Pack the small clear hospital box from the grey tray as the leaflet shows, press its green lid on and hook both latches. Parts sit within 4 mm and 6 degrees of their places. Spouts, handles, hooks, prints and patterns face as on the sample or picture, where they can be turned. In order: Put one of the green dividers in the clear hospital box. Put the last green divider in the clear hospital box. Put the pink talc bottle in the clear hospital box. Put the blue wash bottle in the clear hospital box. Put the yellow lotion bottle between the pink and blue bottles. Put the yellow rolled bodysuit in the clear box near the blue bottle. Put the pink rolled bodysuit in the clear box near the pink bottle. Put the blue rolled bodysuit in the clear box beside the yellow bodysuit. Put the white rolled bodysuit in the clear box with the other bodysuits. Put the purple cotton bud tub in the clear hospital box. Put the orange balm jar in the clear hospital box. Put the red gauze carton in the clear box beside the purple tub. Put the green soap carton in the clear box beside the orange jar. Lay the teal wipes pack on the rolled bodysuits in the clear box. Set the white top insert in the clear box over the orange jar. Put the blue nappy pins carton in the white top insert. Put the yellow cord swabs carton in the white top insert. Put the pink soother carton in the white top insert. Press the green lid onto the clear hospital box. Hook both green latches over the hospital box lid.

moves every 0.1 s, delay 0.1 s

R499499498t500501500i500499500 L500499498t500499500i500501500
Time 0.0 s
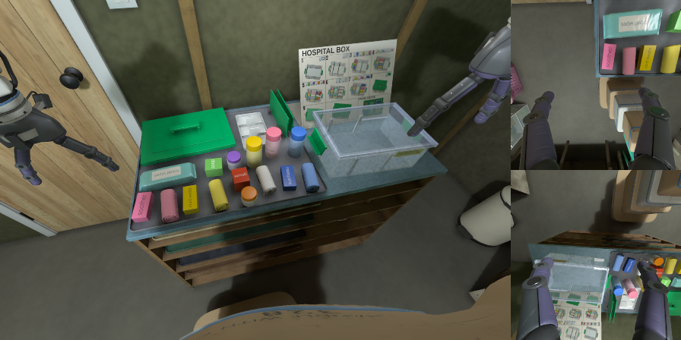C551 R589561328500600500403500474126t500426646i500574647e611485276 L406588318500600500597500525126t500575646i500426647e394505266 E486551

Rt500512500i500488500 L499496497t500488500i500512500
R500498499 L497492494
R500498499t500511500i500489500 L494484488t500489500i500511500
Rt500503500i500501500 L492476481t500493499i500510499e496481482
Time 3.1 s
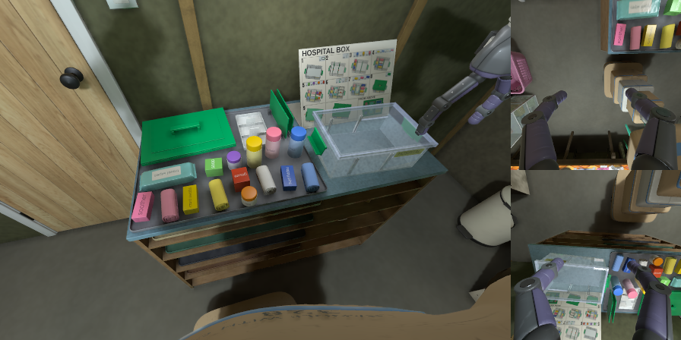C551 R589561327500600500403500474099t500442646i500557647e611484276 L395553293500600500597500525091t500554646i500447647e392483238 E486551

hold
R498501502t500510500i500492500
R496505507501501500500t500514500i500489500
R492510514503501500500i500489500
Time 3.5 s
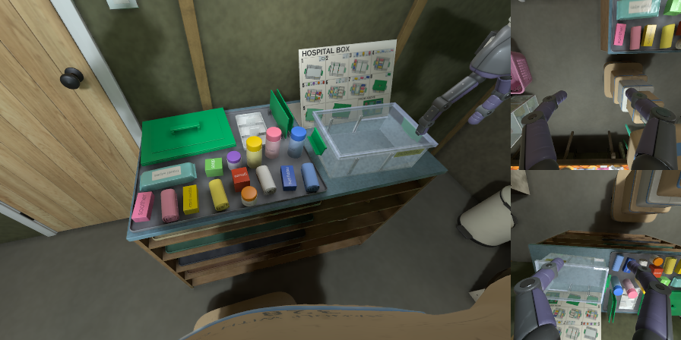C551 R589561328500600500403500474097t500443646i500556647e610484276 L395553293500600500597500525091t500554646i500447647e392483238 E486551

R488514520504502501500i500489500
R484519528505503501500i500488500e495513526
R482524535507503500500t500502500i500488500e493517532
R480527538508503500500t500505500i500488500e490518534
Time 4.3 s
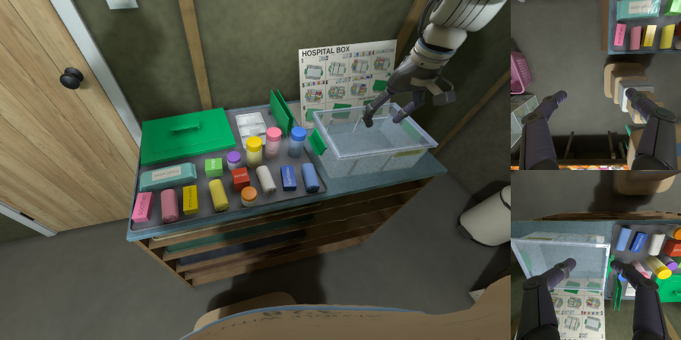C551 R575582356499599515402502483045t500465646i500527647e602497300 L395553293500600500597500525091t500554646i500447647e392483238 E486551

R490512518505502501500t500512500i500489500e492514515
R494507511t500512500i500494499
R496504506502500500500i500498499
R498501503t500505498i500489496
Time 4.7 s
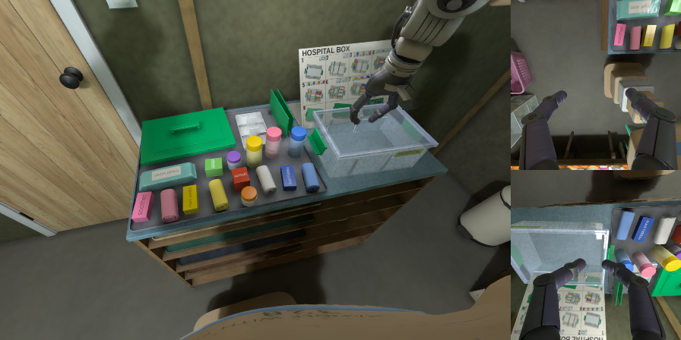C551 R571586363499598519401502485021t500478646i500516647e600500304 L395553293500600500597500525091t500554646i500447647e392483237 E486551

R499500501t500504500i500499500
Rt500507498i500490497
Rt500502501i500504502
Rt500504499i500493498
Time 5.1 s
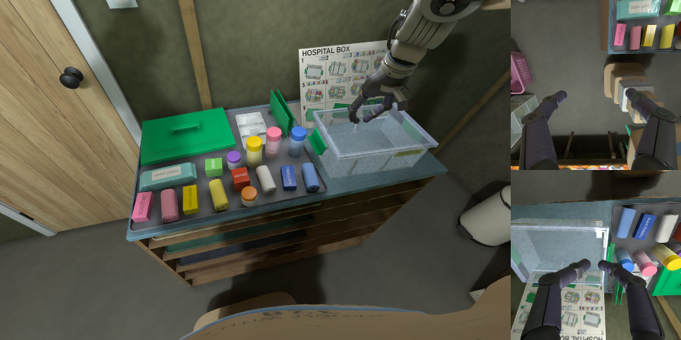C551 R570587364499598520401502485009t500485645i500511645e599501305 L395553293500600500597500525091t500554646i500447647e392483238 E486551

Rt500498501i500505502
Ri500504501 B501499501
B506494509
Rt500499501 B515484524
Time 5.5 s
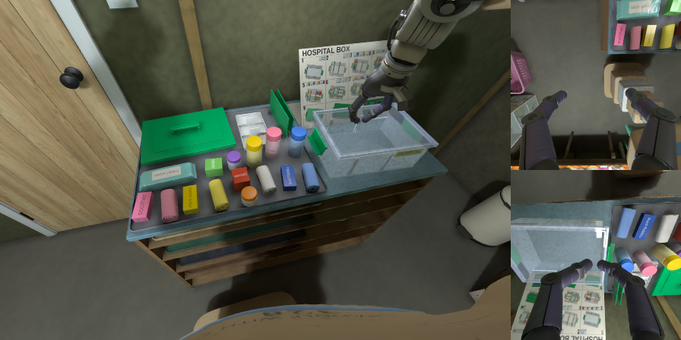C551 R570587364499598520401502484008t500486645i500511646e599501305 L395553293500600500597500525091t500554646i500447647e392483238 E486551

B524473538
B531466549
B534464553
B533466550
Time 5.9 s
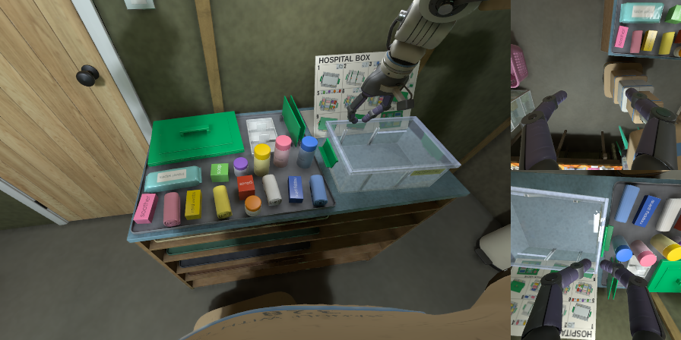C551 R570587365499598520401502485012t500485646i500514646e599501310 L395553294500600500597500525091t500554646i500447647e394483239 E486551

B525473539
R497495495 B516483526
B506494510
hold
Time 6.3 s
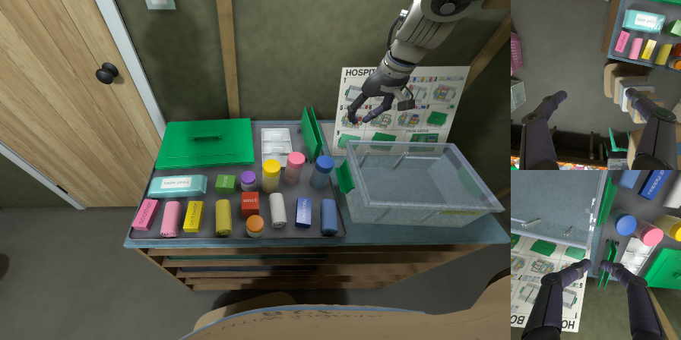C552 R570587363499598520401502485012t500485646i500514646e599500303 L394552292500600500597500525091t500554646i500447647e391483235 E486551

hold
hold
hold
hold
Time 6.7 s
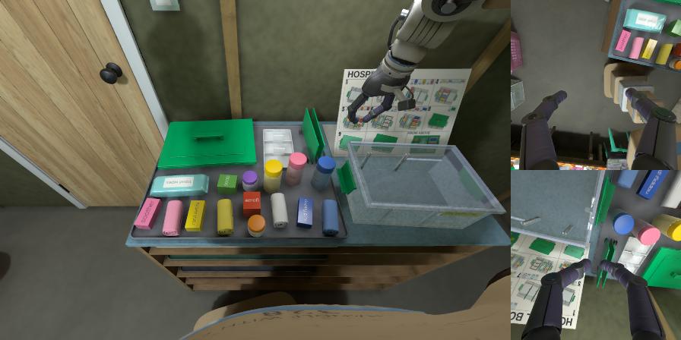C551 R570587364499598520401502485012t500485646i500514646e599501305 L395553293500600500597500525091t500554646i500447647e392483238 E486551

hold
hold
E498498
E492489
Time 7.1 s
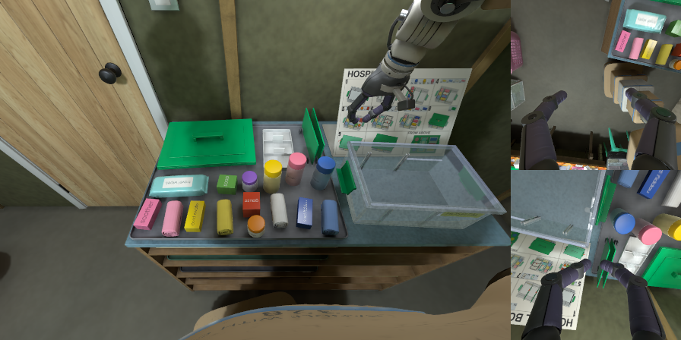C551 R570587364499598520401502484012t500485646i500514646e599501305 L395553293500600500597500525091t500554646i500447647e392483238 E486551

E485480
R500499499 E485479
hold
hold
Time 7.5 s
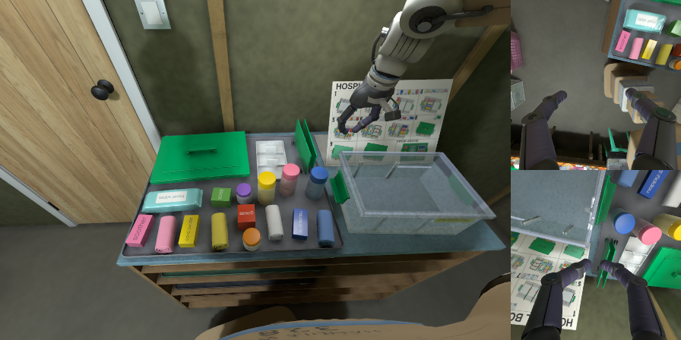C547 R563588367498598520402502479012t500485646i500514646e595502309 L392554286500600500595500531091t500554646i500447647e392484231 E483547

hold
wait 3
R500499499
R498500501501500500500
R495502503503500501500
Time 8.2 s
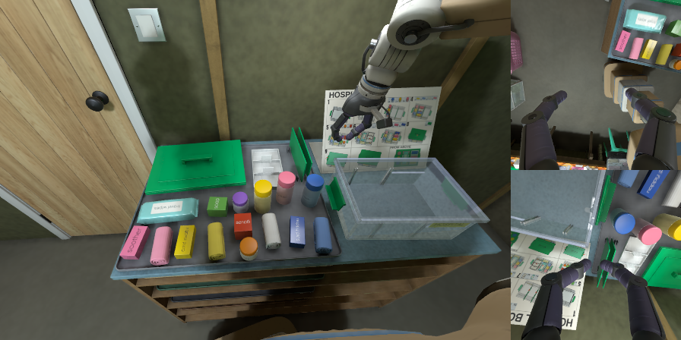C547 R562589367498598520402502478012t500485646i500514646e594502310 L391554285500600500595500531091t500554646i500447647e392484230 E482546

R491505507506500502500
R488507510507500502500
R487507510507500502500
R489506508507500502500
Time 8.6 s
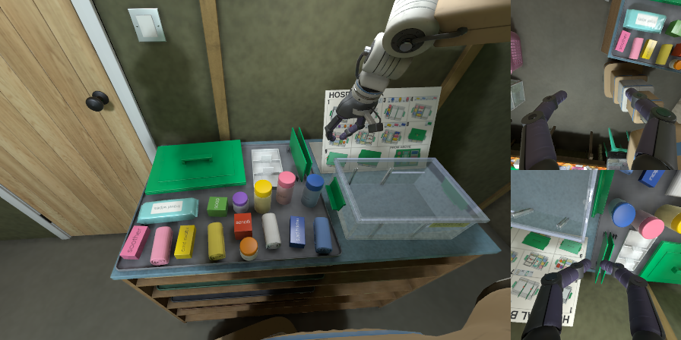C547 R557592372495596528402501478012t500485646i500514646e593505312 L391554285500600500595500531091t500554646i500447647e392484230 E482546

R492504505505500501500
R495502503503500501500
R498500501502500501500
R499499500
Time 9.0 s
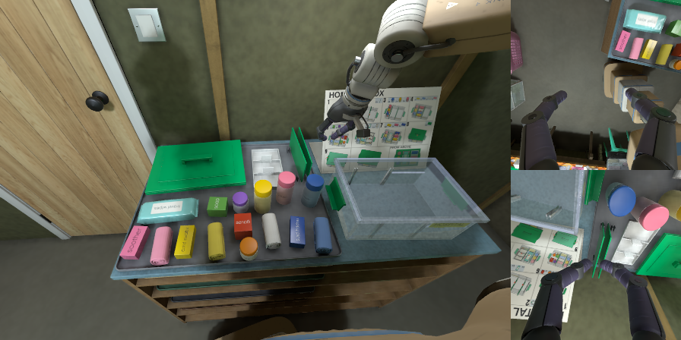C547 R554594374494594534402501479012t500485646i500514646e593506313 L391554285500600500595500531091t500554646i500447647e392484230 E482546

hold
hold
hold
B501500495
B502500481
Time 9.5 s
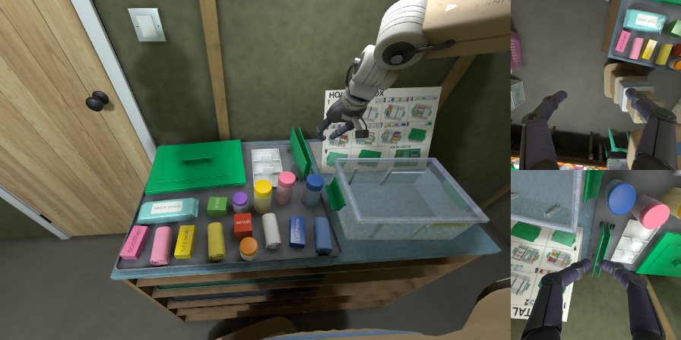C547 R554594375493594535402501479012t500485646i500514646e594506313 L391554285500600500595500531091t500554646i500447647e392484230 E482546

B503500467
B504500462
B504500470
B502500486
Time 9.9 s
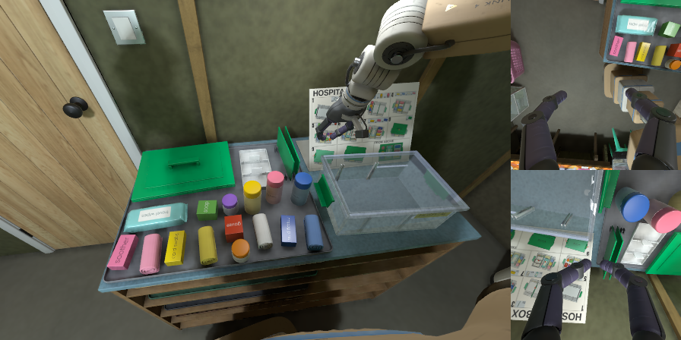C547 R554594375493594535402501479012t500485646i500514646e594506312 L391554285500600500595500531091t500554646i500447647e392484231 E482546

hold
hold
hold
hold
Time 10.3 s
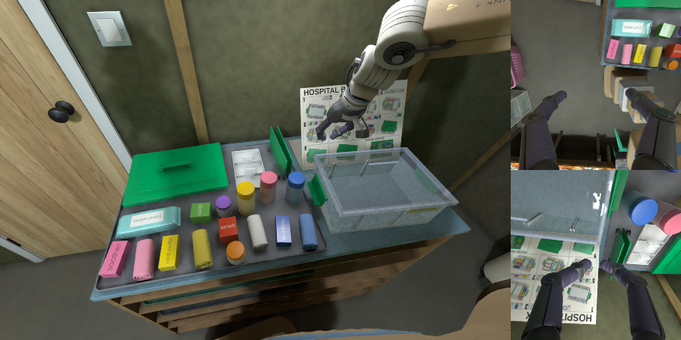C547 R554594374493594535402501479012t500485646i500514646e593506313 L391554285500600500595500531091t500554646i500447647e392484230 E482546

hold
R501498499
R504496498500501500500
R509494498500502500500
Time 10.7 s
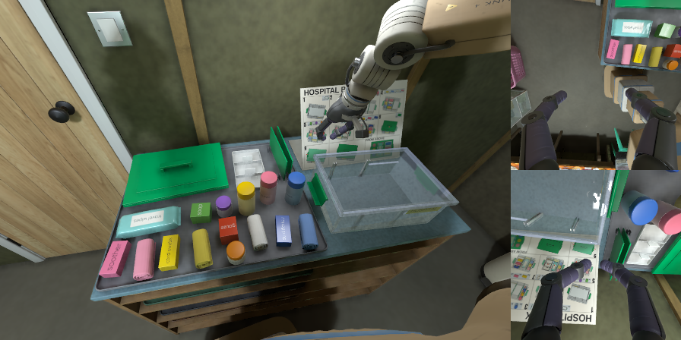C547 R554594374493594535402501479012t500485646i500514646e594506312 L391554285500600500595500531091t500554646i500447647e392484230 E482546

R514491498501503500500
R520488498501504500500
R525486497500506501500e511493490
R528484495500507501500e512491487
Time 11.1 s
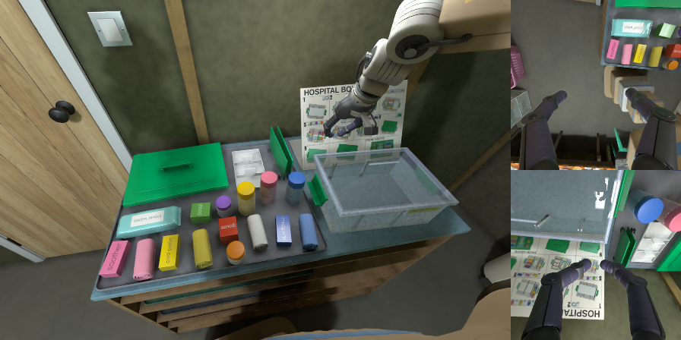C547 R560591374495593536401501483012t500485646i500514646e598505310 L391554285500600500595500531091t500554646i500447647e392484230 E482546

R532483492500508502500e516492485
R534484489499509503500e519494482
R535485486498509504500e521496480
R535486482498510505500e523499478
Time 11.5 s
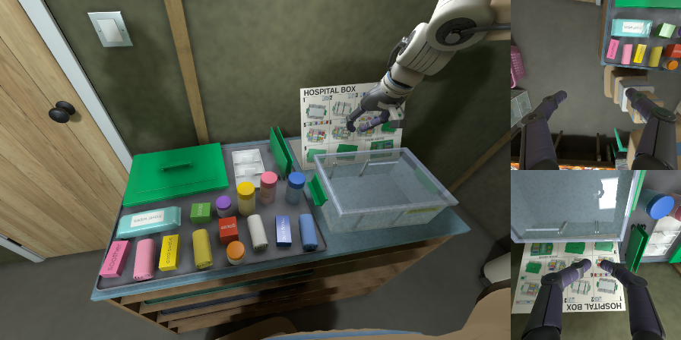C547 R576583371495593535400496497012t500485646i500514646e609501300 L391554285500600500595500531091t500554646i500447647e392484230 E482546

R532489478497510506500e524502477
R529493475496509508500e525506476
R523496473495509511500e525510476
R516501472495508512500e525514476
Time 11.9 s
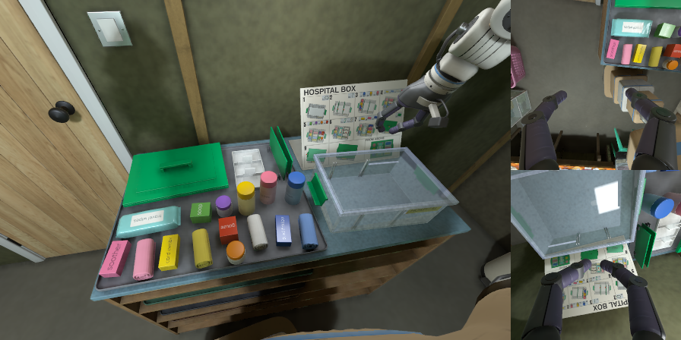C547 R589580362489594532402485511012t500485646i500514646e621504288 L391554285500600500595500531091t500554646i500447647e392484230 E482546

R510505474495507514500e524520478
R505507479496505516500e523527481
R501510489499504517500e521534486
R497513501502503518500
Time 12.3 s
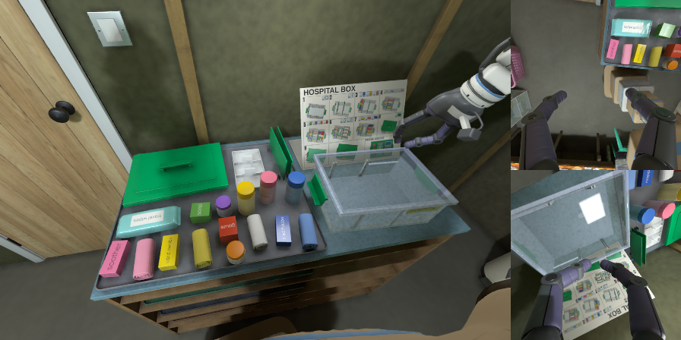C547 R593582353473592528408467521012t500485646i500514646e630512281 L391554285500600500595500531091t500554646i500447647e392484230 E482546

R493517515505502518500
R489521527509501517500e506551508
R483524535510499514500
R472526542511497511500e489550528
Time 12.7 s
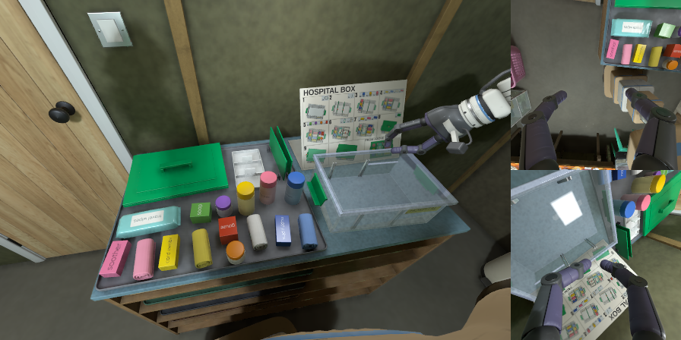C547 R590590359450579535421442521012t500485646i500514646e635532280 L391554286500600500595500531091t500554646i500447647e392484230 E482546

R464525544511496507500e480542532
R453517546513494504500e473534539
R445512544513492500500e467522541
R438506542513490496500e460511544
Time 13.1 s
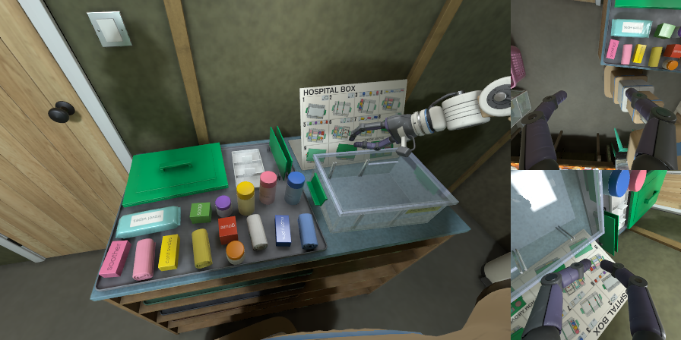C547 R570601381437564543429429501012t500485646i500514646e623553299 L391554285500600500595500531091t500554646i500447647e392484230 E482546

R435500537512489493500e455501544
R431498529510488490500e450492542
R433497519506489488500e447484538
R442498508502490487500e448478531
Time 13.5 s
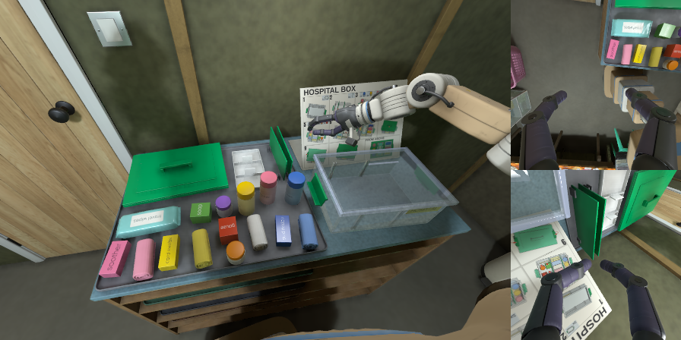C547 R545602395435564541425437479012t500485646i500514646e608552313 L391554285500600500595500531091t500554646i500447647e392484230 E482546

R451500499499492486500e450475525
R463500495497495485500e452473517
R475496496497498484500e452474513
R484491498499500484500e456473507
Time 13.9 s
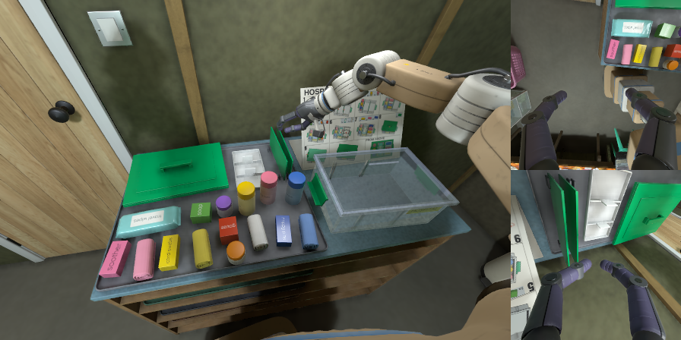C547 R523603396445577533417453470012t500485646i500514646e587541323 L391554285500600500595500531091t500554646i500447647e392484229 E482546

R491487501501501484500e460471504
R497482505502502485500e461474501
R501476507504504486500e463477498
R503473508505505488500e469479496
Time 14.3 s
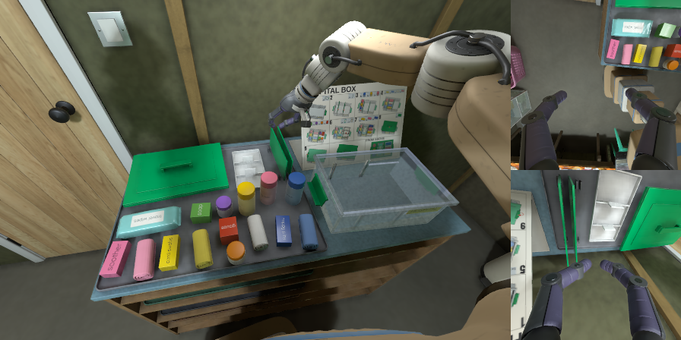C547 R519598398465587534408474470012t500485646i500514646e571529325 L391554285500600500595500531091t500554646i500447647e392484229 E482546

R505474507506504489500e472482495
R505474507506504491500e475486495
R505476506505504493500e478490495
R505479504505503494500e483489495
